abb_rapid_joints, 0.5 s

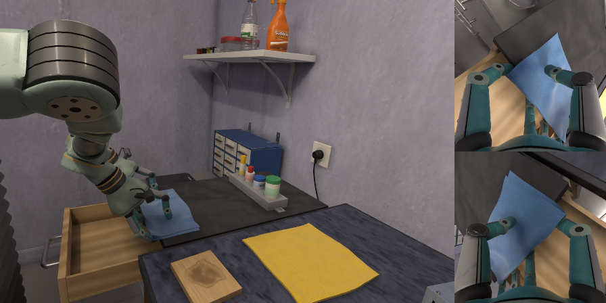R joints 100 17 -129 114 -159 76 97, 543 -79 154, 59 0 -81, -81 0 -59, 56, tips 0 -35 146, 31 18 147, -32 18 147. L joints 100 16 -129 114 -159 77 96, 545 79 155, 59 2 -81, 81 -1 59, 59, tips 0 35 147, 34 -20 147, -33 -20 147. Torso joints 251. Base. Camera 405 -667 529, 46 84 -28, 88 -47 7
T_ROB_R: MoveAbsJ [99.7,16.9,-129.4,114.4,-159.0,76.0,97.0], vmax, fine, tool0;
T_ROB_R: g_MoveTo 55.7;
T_ROB_R: Set_thumb [0.0,-34.9,146.5];
T_ROB_R: Set_index [30.7,17.9,146.9];
T_ROB_R: Set_middle [-32.3,18.3,146.6];
T_ROB_L: MoveAbsJ [99.7,16.2,-129.2,113.7,-158.5,77.2,95.8], vmax, fine, tool0;
T_ROB_L: g_MoveTo 59.3;
T_ROB_L: Set_thumb [0.0,35.1,146.8];
T_ROB_L: Set_index [33.6,-20.1,146.9];
T_ROB_L: Set_middle [-32.9,-20.2,147.1];
Set_torso [251.4];
Set_base [0.0,0.0,0.0];

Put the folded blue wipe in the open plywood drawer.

T_ROB_R: MoveAbsJ [100.0,16.9,-129.3,115.2,-159.2,76.6,97.2], vmax, fine, tool0;
T_ROB_R: g_MoveTo 37.6;
T_ROB_R: Set_thumb [0.0,-25.2,146.4];
T_ROB_R: Set_index [21.3,12.4,146.9];
T_ROB_R: Set_middle [-24.9,14.5,146.6];
T_ROB_L: MoveAbsJ [99.9,16.3,-129.2,114.4,-158.7,77.8,95.9], vmax, fine, tool0;
T_ROB_L: g_MoveTo 40.8;
T_ROB_L: Set_thumb [0.0,25.4,146.8];
T_ROB_L: Set_index [25.3,-14.8,147.0];
T_ROB_L: Set_middle [-24.5,-14.4,146.9];
Set_base [-0.1,-0.1,0.0];
